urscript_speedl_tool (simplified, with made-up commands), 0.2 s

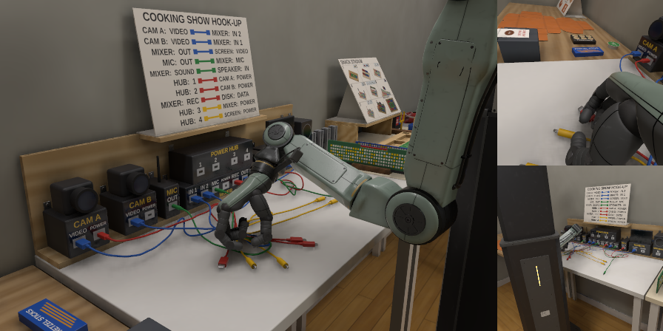R -5 400 768, 15 89 -42, -95 1 -31, 7, tips 23 38 128, 24 75 131, 8 52 89, -14 48 80. Base. Camera 426, 0 27 96, 100 1 0

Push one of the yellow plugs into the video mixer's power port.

speedl(in_tool([0.001, -0.001, 0.013, 0.01, 0.00, -0.02]), a=5)
rq_move(240)
set_thumb([0.000, 0.000, 0.000])
set_index([0.000, 0.000, 0.000])
set_middle([0.000, 0.000, 0.000])
set_ring([0.000, 0.000, 0.000])
set_base([0.000, 0.000, 0.00])
